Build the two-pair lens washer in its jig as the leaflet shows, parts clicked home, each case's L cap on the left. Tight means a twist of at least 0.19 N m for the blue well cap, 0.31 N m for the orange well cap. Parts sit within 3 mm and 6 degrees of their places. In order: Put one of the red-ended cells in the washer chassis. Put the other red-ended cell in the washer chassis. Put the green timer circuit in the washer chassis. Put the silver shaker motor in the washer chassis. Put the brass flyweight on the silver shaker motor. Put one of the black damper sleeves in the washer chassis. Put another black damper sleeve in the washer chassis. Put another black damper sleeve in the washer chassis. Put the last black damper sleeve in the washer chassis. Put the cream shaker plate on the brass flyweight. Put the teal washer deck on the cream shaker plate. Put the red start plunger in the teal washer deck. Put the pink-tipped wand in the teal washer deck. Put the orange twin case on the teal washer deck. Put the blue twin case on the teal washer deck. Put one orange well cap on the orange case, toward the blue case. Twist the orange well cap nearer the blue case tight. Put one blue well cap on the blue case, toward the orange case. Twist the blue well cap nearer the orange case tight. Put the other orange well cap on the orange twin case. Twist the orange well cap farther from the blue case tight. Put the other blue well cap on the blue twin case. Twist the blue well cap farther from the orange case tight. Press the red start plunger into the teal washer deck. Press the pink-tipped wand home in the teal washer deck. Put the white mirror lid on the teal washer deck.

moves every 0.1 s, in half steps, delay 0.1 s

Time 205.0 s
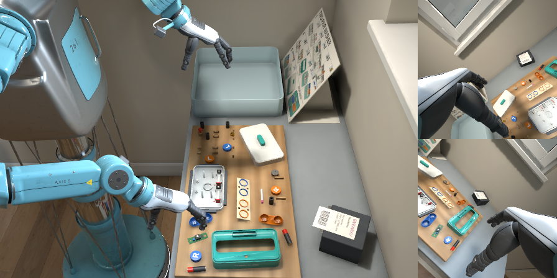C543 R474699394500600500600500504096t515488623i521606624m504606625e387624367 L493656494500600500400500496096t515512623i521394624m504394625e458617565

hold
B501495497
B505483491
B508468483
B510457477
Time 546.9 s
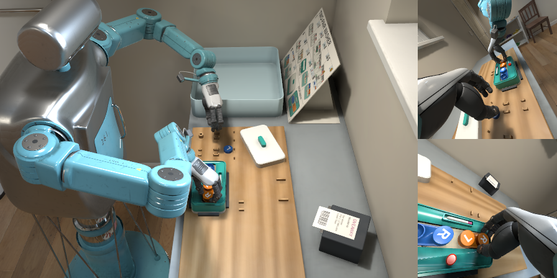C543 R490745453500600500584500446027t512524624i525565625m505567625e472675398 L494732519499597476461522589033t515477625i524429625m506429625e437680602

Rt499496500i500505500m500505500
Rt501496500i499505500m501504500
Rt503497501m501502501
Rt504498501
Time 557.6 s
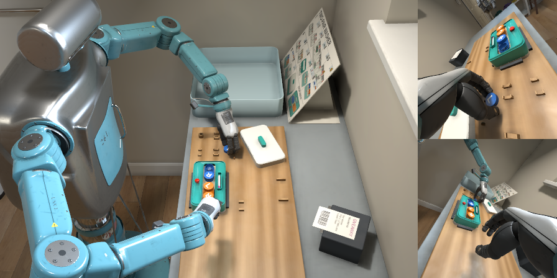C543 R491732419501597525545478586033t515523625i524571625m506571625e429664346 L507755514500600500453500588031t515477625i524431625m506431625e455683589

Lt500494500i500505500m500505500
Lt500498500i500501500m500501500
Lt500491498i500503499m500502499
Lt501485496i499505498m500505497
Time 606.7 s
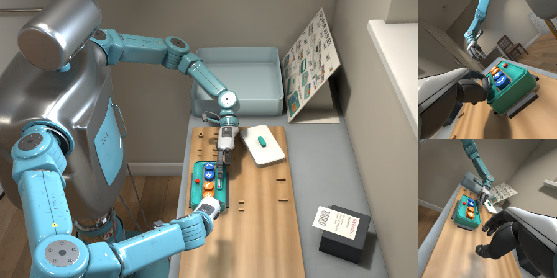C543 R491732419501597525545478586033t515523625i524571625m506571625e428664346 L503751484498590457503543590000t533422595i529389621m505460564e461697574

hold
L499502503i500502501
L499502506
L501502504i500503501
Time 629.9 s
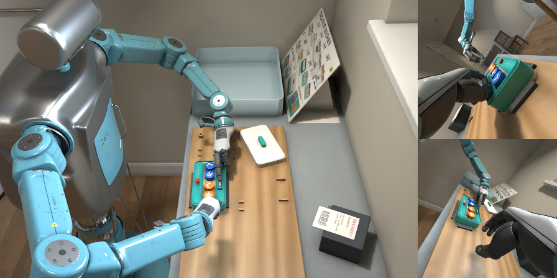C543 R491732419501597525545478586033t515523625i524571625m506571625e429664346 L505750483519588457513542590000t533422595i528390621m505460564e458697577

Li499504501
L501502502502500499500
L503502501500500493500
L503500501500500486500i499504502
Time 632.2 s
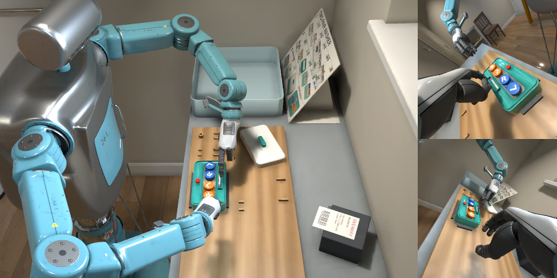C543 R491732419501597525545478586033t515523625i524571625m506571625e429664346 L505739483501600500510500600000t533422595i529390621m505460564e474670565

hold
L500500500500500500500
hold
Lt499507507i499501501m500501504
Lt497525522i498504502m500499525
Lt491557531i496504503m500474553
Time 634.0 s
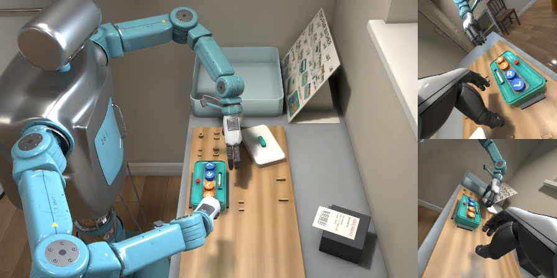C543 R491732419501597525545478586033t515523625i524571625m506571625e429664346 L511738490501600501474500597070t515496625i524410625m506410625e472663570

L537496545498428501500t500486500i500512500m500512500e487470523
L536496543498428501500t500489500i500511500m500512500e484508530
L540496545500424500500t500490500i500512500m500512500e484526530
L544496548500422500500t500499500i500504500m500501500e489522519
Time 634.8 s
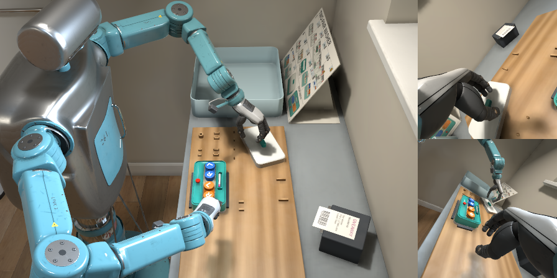C543 R491732419501597525545478586033t515523625i524571625m506571625e429664346 L528736510500600500402500519035t515479624i524429625m506429625e469664575

L538496542500428500500e513506477
L532496537500440500500i500501500e514502474
L523498528500456500500t500498500i500501500m500501500
L513498516502474499500t500494499i500503499m500503499
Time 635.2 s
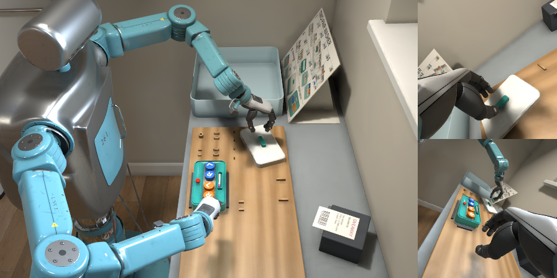C543 R491732419501597525545478586033t515523625i524571625m506571625e429664346 L535735517500600499403499475030t516476624i524431625m506431625e472665570

L504500507502488499500t499500500i500501500m501500500
Li500499500
Lm500498501
Lt500501500
hold
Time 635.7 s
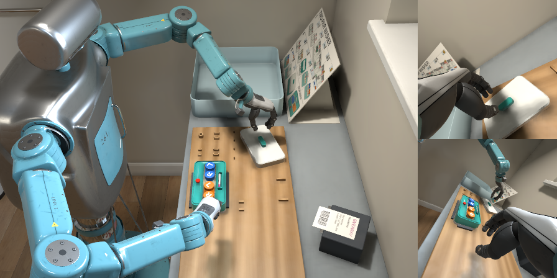C543 R491732419501597525545478586033t515523625i524571625m506571625e429664346 L536735518500600500405500470030t515475624i524430625m506430626e472666570

hold
Lt505498501i500496501
Lt529485498i501481501m500488503
Lt547465485i503452492m500458502
Lt546448468i502441479m499439492
Lt520440457i501450473m498433475
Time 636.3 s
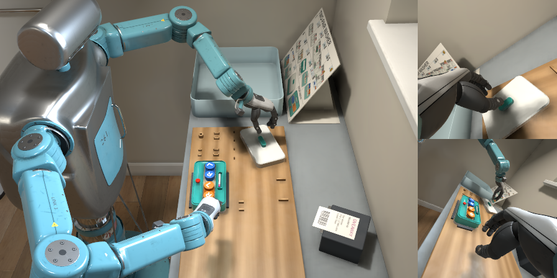C543 R491732419501597525545478586033t515523625i524571625m506571625e429664346 L536735518500600500405500470039t553454618i526397624m506404630e472666569

Lt494451462i500472479
Lt487473479m499480483
Lt492491493i500498498m500497496
Lt497503505i501507507m500524516
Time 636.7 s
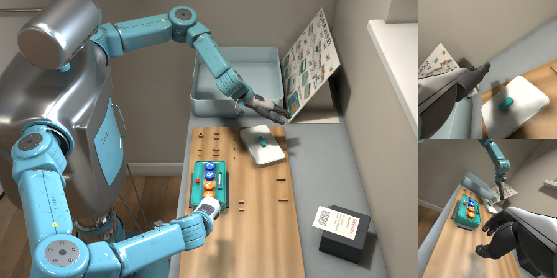C543 R491732419501597525545478586033t515523625i524571625m506571625e429664346 L536735518500600500405500470030t560399576i526359599m505349605e472666570

Lt493511513i502519516m500580517
Lt484517517i502524518m501606478
Lt477519513i502519512m501580441
Lt481510505
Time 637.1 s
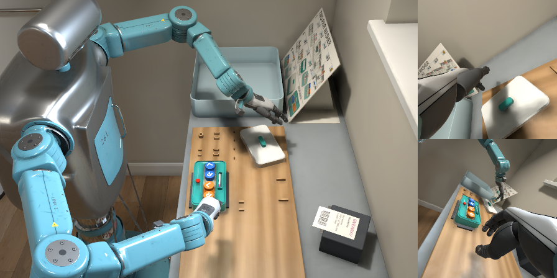C543 R491732419501597525545478586033t515523625i524571625m506571625e429664346 L536735518500600500405500470000t548412591i528379616m505447608e472666570

Lt490505501i500508504m500503473
Lt497503501m500499493
Lt500503501m500500498
L494502494500512500500t500503501i500502501
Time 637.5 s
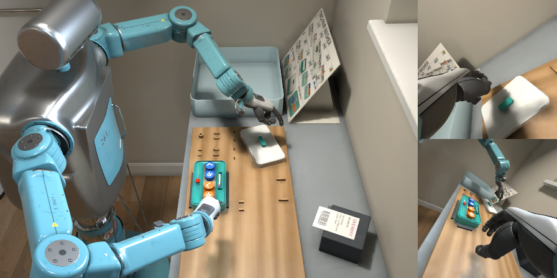C543 R491732419501597525545478586033t515523625i524571625m506571625e429664346 L536735518500600500405500470000t533420594i529389621m505460565e472666570

L483502482500530500500t500502500
L468504466500554500500t499501500
L452504450498578501500e484492530
L443506440499596503500e484488527
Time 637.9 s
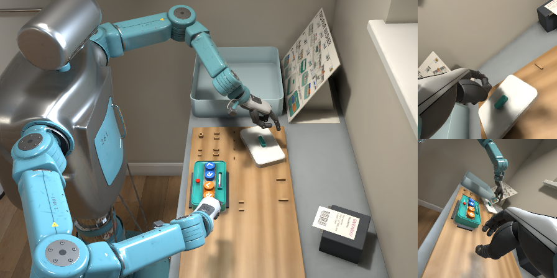C543 R491732419501597525545478586033t515523625i524571625m506571625e429664346 L531736513500600500400500499000t533422595i529390621m505460564e470665574

L439506437500602500500e489486519
L441506441498598501500e498482504
L446506445498590501500e507474488
L453502447498584501500e512470478
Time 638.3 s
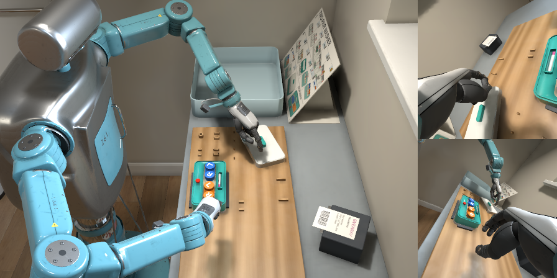C543 R491732419501597525545478586033t515523625i524571625m506571625e429664346 L518737500499600501425499566000t533422595i529390621m505460564e469661575

L455504451498578501500e513494477
L458504451498574501500e511538483
L458508456497572499500e505566489
L461514463487566499500
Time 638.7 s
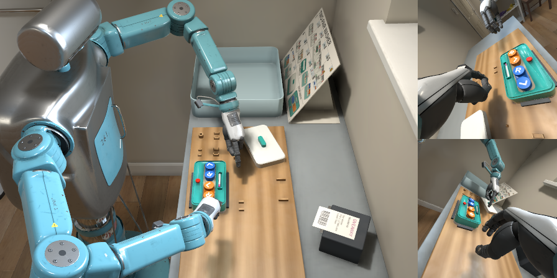C543 R491732419501597525545478586033t515523625i524571625m506571625e429664346 L509738489500600500472500596000t533422595i529390621m505460564e471667571

L468524471474554498500
L482540488457530497500
L495548503447510499500
L499544510454500499500
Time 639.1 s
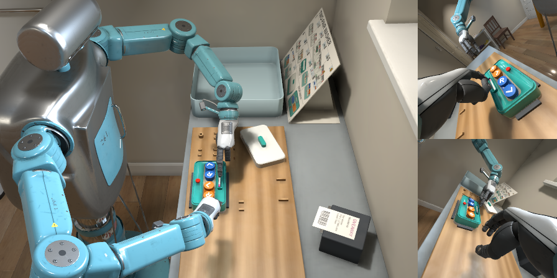C543 R491732418501597525545477586033t515523625i524571625m506571625e429664346 L503744484498597477503523597000t533422595i529390621m505460564e466687574

L500536507467498501500
L501526502483500499500
L500520500
L500510500
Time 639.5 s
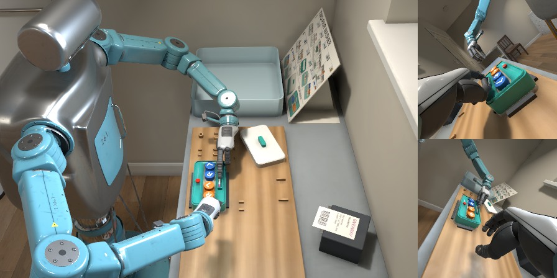C543 R491732419501597525545478586033t515523625i524571625m506571625e429664346 L503751484498590457503543590000t533422595i529390621m505460564e460697574

L500504500
L501502497
L500502493
hold
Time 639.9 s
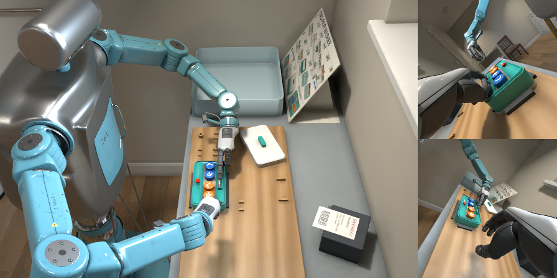C543 R491732419501597525545478586033t515523625i524571625m506571625e429664346 L503751484498590457503543590000t533422595i529389621m505460564e460698574

L499498498503498501500i500502500
L500484500507500500500e511474505
L501468497516502499500e522450504
L500452493538502499500e545410492
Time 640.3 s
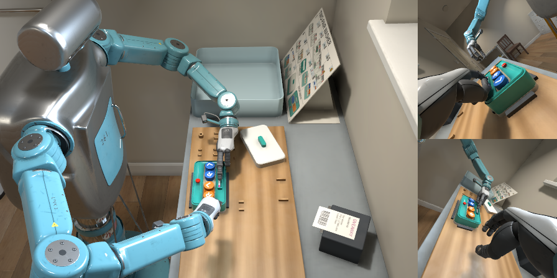C543 R491732419501597525545478586033t515523625i524571625m506571625e429664346 L503749484498592461503539592000t533422595i529391621m505460564e463692575

L499446491555500499500i500499500e559382473
L502454492552500499500e551390461
L501468494539498498500
L501482497521498498500
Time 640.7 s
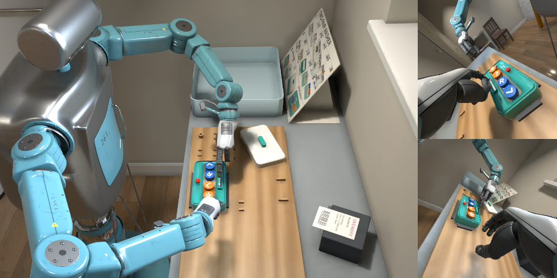C543 R491732418501597525545478586033t515523625i524571625m506571625e429664346 L503740483499600494504506600000t533422595i529390621m505460564e473671568

L500494500507500500500
hold
hold
L493496519496494501500
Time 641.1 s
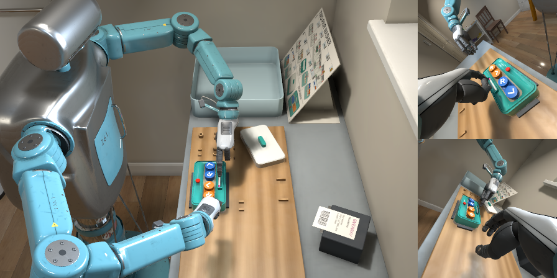C543 R491732419501597525545478586033t515523625i524571625m506571625e429664346 L503739483500600500504500600000t533422595i529390621m505460564e474669567

L489492541491486501500
L485488568487476502500
L480486585483470504500
L475484596482468505500e420498599
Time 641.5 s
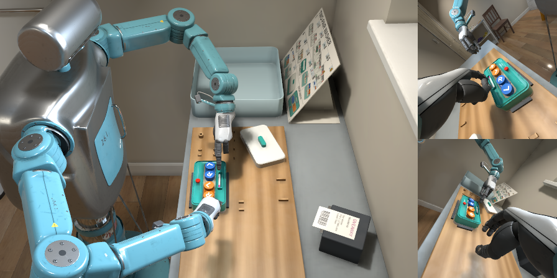C543 R491732419501597525545477586033t515523625i524571625m506571625e429664346 L501737494500600493490507599000t533422595i529390621m505460564e464669583

L475484596482468505500e409496594
L479486584482470505500e415500574
L482490570484476506500
L487492552491482504500
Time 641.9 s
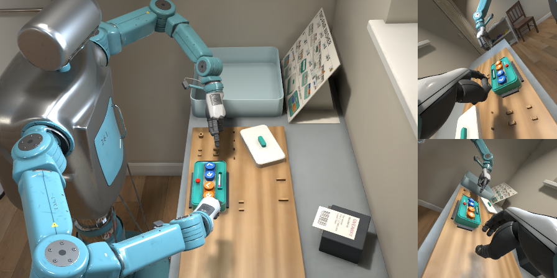C543 R491732419501597525545477586033t515523625i524571625m506571625e429664346 L496733512500598479468520593000t533422595i529390621m505460564e446669599

L493494536495488503500
L498498518497494502500
L499500506
hold
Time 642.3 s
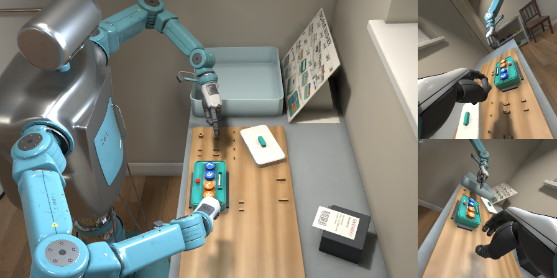C543 R491732419501597525545478586033t515523625i524571625m506571625e429664346 L494732519499597475460523589000t533422595i529390621m505460564e440669602

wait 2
Lt500502502
Lt499515514i498501501m500501512
Lt494542529i497503502m500490540
Lt490565529i496504503m500459557
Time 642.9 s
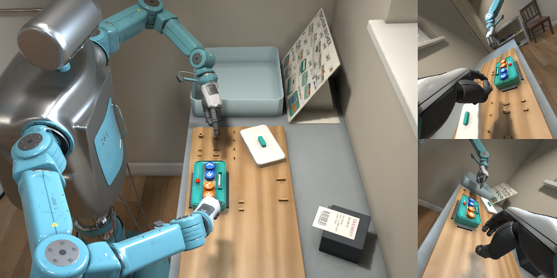C543 R491732419501597525545478586033t515523625i524571625m506571625e429664346 L494732519499597475461523589000t531437609i527391622m505462579e441669602

Lt487573515i497505503m502436546
Lt488548502i498505502m501444521
Lt492525496i499501500m500470503
Lt495513497m500488500
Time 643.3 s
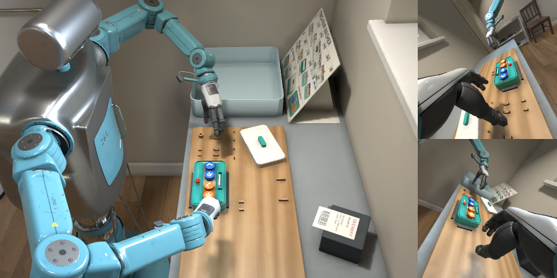C543 R491732419501597525545478586033t515523625i524571625m506571625e429664346 L494732519499597475461523589092t517504625i524396625m506398625e441669602

Lt498508498m500495500
Li500500501
L506500501501496502500t500491501i500508501m500504499
L522500500503480505500t500484501i500515501m500510499
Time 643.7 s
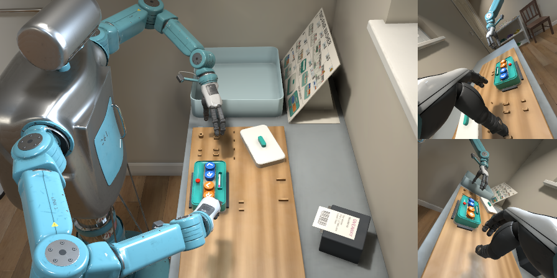C543 R491732419501597525545478586033t515523625i524571625m506571625e429664346 L495732519499597475460522589096t515510623i524396625m506395625e441669602

L537502497507464510500t500485501i500513501m500512500
L545506496511454512500t500488500i500511500m500513500
L552506499512448511500t500488500i500512500m500513500
L557504498511442509500t500486500i500511500m500512500e532504479
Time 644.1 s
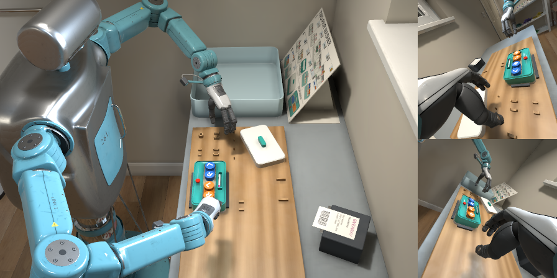C543 R491732419501597525545478586033t515523625i524571625m506571625e429664346 L504733519498598482433512573064t515492624i524414626m506411625e447665599

L562502499511438509500t500487500i500511500m500512500
L567504499510434508500t500490500i500512500m500512500
L568504498512432507500t500492500i500507500m500512500
L565504497513432506500t500498500i500506500m500505500
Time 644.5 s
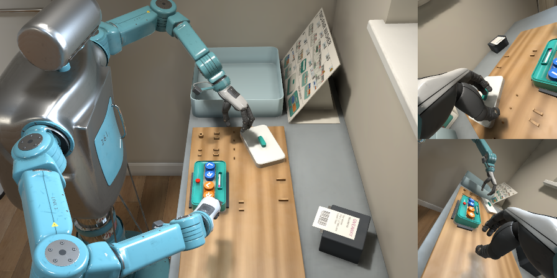C543 R491732419501597525545478586033t515523625i524571625m506571625e429664346 L518734519499599489406503535036t515478624i524428626m506426625e456669592

L565504497512434504500t500498500m500505500
L563506497511436502500i500503500m500501500e557504431
L558506497511438502500t499500500i500501500e554500426
L548502499510450501500t500498500i500501500m500501500
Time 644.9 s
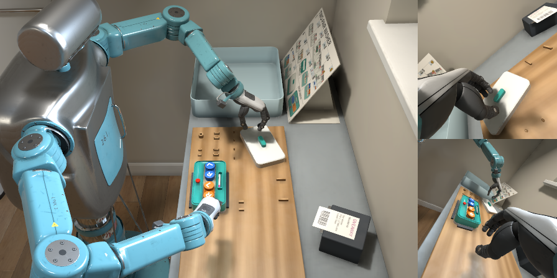C543 R491732419501597525545478586033t515523625i524571625m506571625e429664346 L531735518499600497401499488032t515477625i524431626m506429625e468670577

L533504499507464500500t500499500
L519504499504480499500
L506502498503492501500
L500500500i500499500
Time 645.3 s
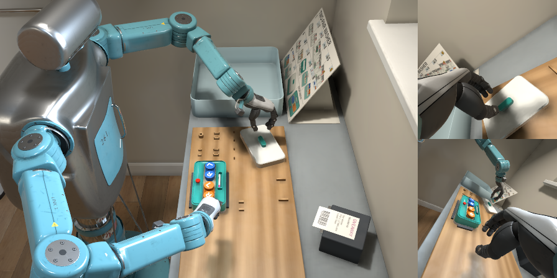C543 R491732419501597525545478586033t515523625i524571625m506571625e429664346 L536735518499600500404500471030t515476625i524431626m506430625e472671570

hold
hold
L499524496
L500546493499500498500
L500556493
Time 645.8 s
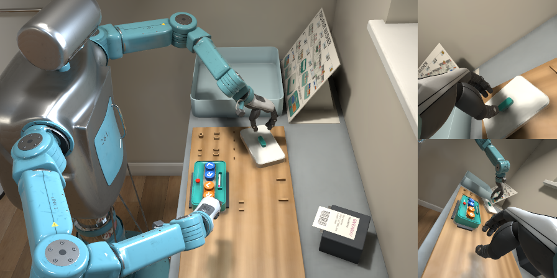C543 R491732419501597525545478586033t515523625i524571625m506571625e429664346 L536739518499600500404500471030t515476625i524430626m506430625e472673569

L501554494
L499542496
L499528498
hold
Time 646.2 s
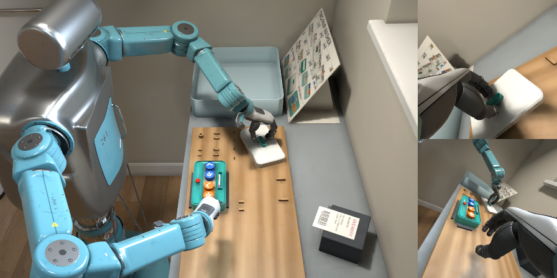C543 R491732419501597525545478586033t515523625i524571625m506571625e429664346 L536749516500600500404500471030t515476625i524430626m506430625e472679567

hold
Lt500497500i500504500m500502500
L500502500t500495500i500506500m500504500
Li500506500m500504500
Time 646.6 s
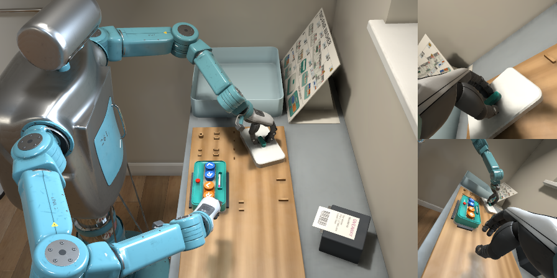C543 R491732419501597525545478586033t515523625i524571625m506571625e429664346 L536749516500600500404500471026t515474625i524433626m506432625e472679567

Lt500495500i500507500m500505501
Lt500495500i500507500m500504501
Lt500495500i500507500m500505500
Lt500495499i500508499m500506499
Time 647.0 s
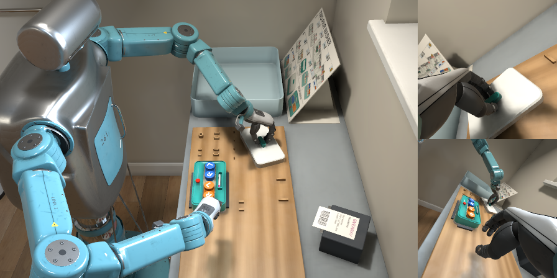C543 R491732419501597525545478586033t515523625i524571625m506571625e429664346 L536749516500600500404500471015t515469625i524440626m506437626e472679567

Lt500500499i500508499m500506499
Li499503499m500505500
Lt500492498i498505498m500502499
Lt502478494i497509497m500505497
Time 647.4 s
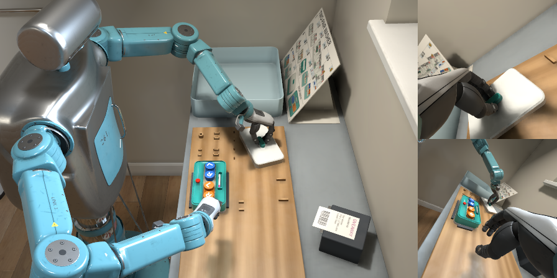C543 R491732419501597525545478586033t515523625i524571625m506571625e429664346 L536749516500600500404500470013t515471624i524443626m506443625e472679567

Lt504467487i497514494m499510494
Lt504466485i497517493m499512493
Li496518492m499514493
hold
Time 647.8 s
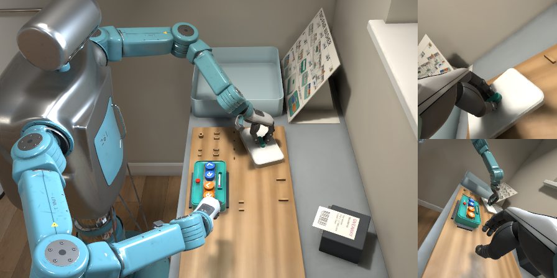C543 R491732419501597525545478586033t515523625i524571625m506571625e429664346 L536749516500600500404500470010t515467624i525443626m506442625e472679567

hold
L501484502t505468486e502484503
L499460498e503472508
L491432489500502500500e502462511
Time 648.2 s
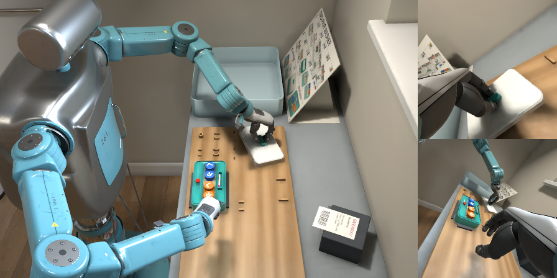C543 R491732419501597525545478586033t515523625i524571625m506571625e429664346 L536746516500600500404500470010t514467624i522443626m506442625e472676568

L476420475500506500500
L455440451500510500500
L435474431500514500500
L427492419500516500500e513498472
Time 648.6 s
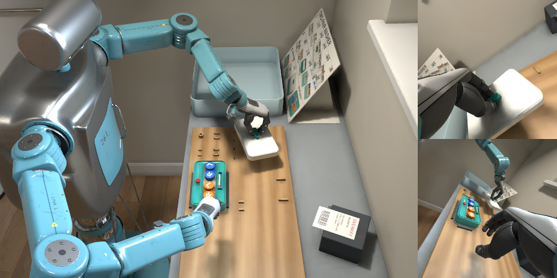C543 R491732419501597525545478586033t515523625i524571625m506571625e429664346 L527734507501600500403501477010t514467624i522443626m506442625e473671567

L424496419501516502500e516498463
L424496419501516502500e516502456
L424498419498516501500e516506451
L424500419498516501500e515508444
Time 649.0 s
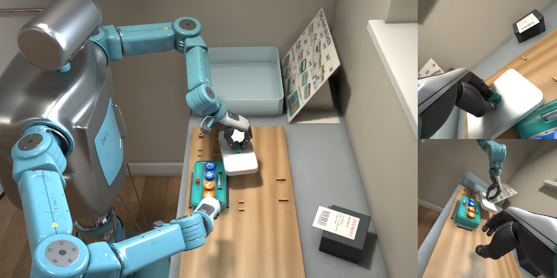C543 R491732419501597525545478586033t515523625i524571625m506571625e429664346 L510733489501600500401501489010t514467624i522443626m506442625e476671558

L425500420501516502500e515508440
L427498423500516500500e513508436
L435498431500514500500e509508441
L452506450500510500500e505510453
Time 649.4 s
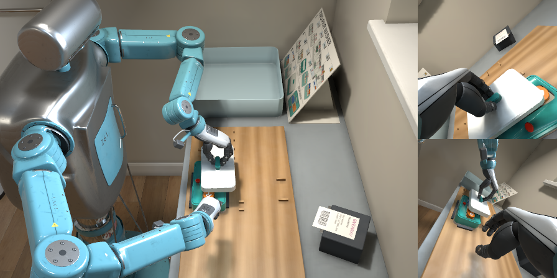C543 R491732419501597525545478586033t515523625i524571625m506571625e429664346 L495733473501600500400501501010t514467624i522443626m506442625e479673545

L473512470498506501500
L487512487
hold
hold
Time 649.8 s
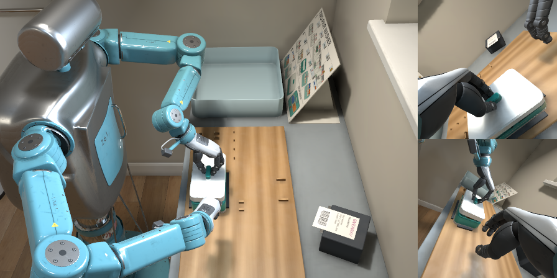C543 R491732419501597525545478586033t515523625i524571625m506571625e429664346 L491735469500600499400500503010t514467624i522443626m506442625e479675541

hold
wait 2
L501506502499498498500
L502514503496496498500
L502518503
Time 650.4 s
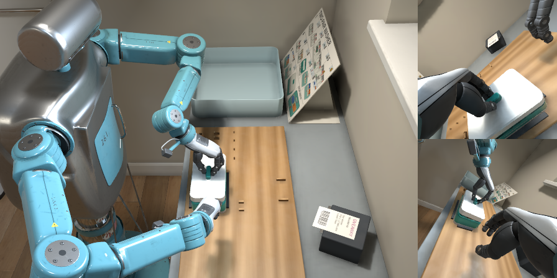C543 R491732419501597525545478586033t515523625i524571625m506571625e429664346 L491736469501600498400501502010t514467624i522443626m506442625e479676542

L501516502
L500510500
hold
hold
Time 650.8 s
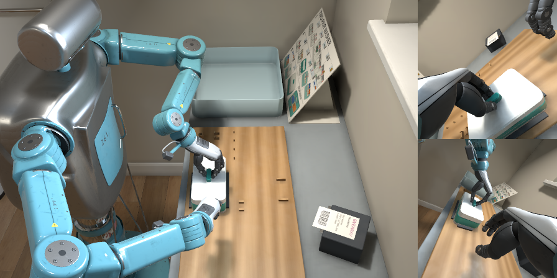C543 R491732419501597525545478586033t515523625i524571625m506571625e429664346 L491739469501600498400501502010t514467624i522443626m506442625e479678542

L502508499
L502514499
L501520502
L501526502
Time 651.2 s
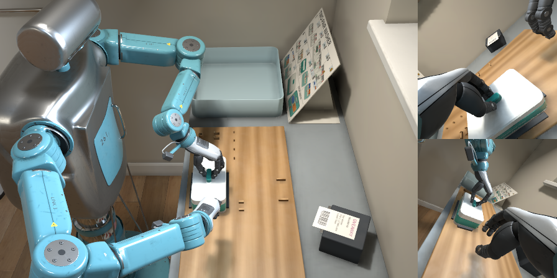C543 R491732419501597525545477586033t515523625i524571625m506571625e429664346 L491739469502600497400502502010t514467624i522443626m506442625e479678542

hold
L501526502
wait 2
L501512502503500501500
L501502502t503475491i499514495m499510495
